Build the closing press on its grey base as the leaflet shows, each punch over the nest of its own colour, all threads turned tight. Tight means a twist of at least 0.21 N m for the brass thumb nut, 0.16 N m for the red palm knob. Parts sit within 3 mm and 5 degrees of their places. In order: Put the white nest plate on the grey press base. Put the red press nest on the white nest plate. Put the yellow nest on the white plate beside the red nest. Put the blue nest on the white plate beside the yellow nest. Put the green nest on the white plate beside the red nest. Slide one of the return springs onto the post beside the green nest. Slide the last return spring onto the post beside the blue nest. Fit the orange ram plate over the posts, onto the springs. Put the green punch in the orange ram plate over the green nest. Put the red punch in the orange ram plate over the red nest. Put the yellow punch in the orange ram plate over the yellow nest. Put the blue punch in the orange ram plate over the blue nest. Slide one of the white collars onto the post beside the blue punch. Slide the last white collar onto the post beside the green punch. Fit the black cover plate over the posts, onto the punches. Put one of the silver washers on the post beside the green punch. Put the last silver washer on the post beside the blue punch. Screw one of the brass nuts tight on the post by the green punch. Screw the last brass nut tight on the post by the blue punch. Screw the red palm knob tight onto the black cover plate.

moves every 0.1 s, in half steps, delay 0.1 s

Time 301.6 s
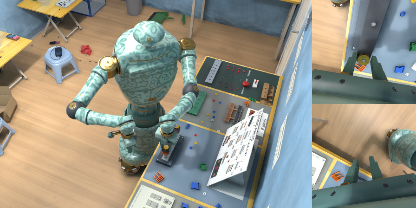C547 R462844491500600500461500592027e394794516 L511841491500600500596500472035e545797555

L499500502500398500500
L500500500500398500500
L500498500500396500500
L499498502500396500500
L501498503501398498500
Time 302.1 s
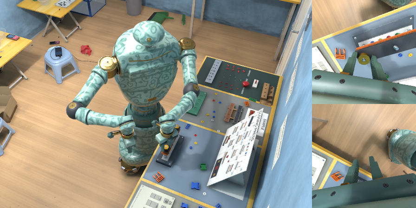C547 R462844491500600500461500592027e394794516 L511841491500600500576501565035e546796554

L501498503501396498500
L500498500500396500500
L500500500500396500500
L499500502500396500500
L499498502500396500500
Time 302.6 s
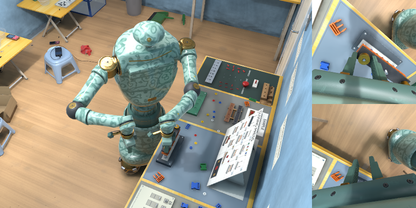C547 R462844491500600500461500592027e394794516 L511841491500600500488500599035e546794554

L500498500500396500500e506482501
L502498501500398500500
L501498503500398500500
L499500502500396500500
L499500502500396500500
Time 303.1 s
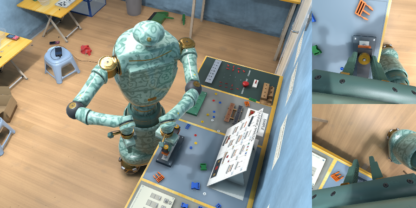C547 R462844491500600500461500592027e394794516 L511841491500600500411500545035e548790554

L499498502500396500500
L500498500500396500500
L500498500500396500500
L499498502500398500500
L499498502500398500500
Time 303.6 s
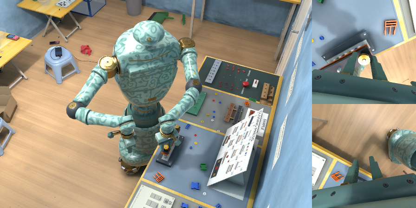C547 R462844491500600500461500592027e394794516 L511841491500600500413500450035e548788553

L500498500500396500500
L500498500500396500500
L499498502498396499500
L499498502498404499500
L502498501499440502500
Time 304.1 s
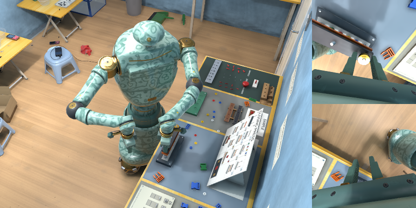C547 R462844491500600500461500592027e394794516 L511841491500600500493500400035e549784553

hold
L499500502500498500500
hold
L499498502500500500465
hold
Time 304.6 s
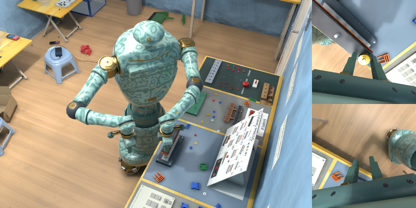C547 R462844491500600500461500592027e394794516 L511841491500600500511500401035e549784553

hold
hold
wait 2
L500500500500544500500
L500500500500588500500
L500500500500604500500
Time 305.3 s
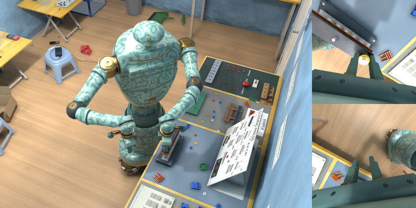C547 R462844491500600500461500592027e394794516 L511841491500600500498500400025e549784553

L501500503500602500500e500506500
L501500503500604500500
L501500503500604500500
L501500503500604500500
L501500503500604500500
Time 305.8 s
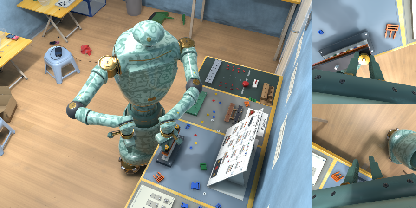C547 R462844491500600500461500592027e394794516 L511841491500600500410500455025e549787554

L501500503500602500500
L501500503500602500500
L501500503500604500500
L501500503500604500500
L501500503500604500500
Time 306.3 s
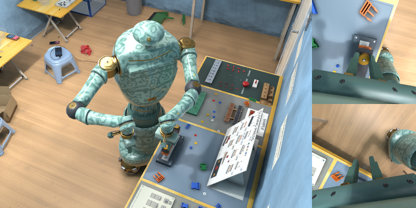C547 R462844491500600500461500592027e394794516 L511841491500600500413500550025e548790554

L501500503500604500500
L501500503500604500500
L501500503500604500500
L501500503500604500500
L501500503500602500500
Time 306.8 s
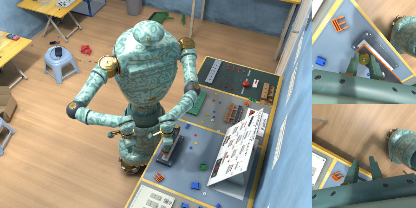C547 R462844491500600500461500592027e394794516 L511841491500600500494500600025e547793554

L501500503500604500500
L501500503500604500500
L501500503500604500500
L502500501500604500500
L502500501500604500500
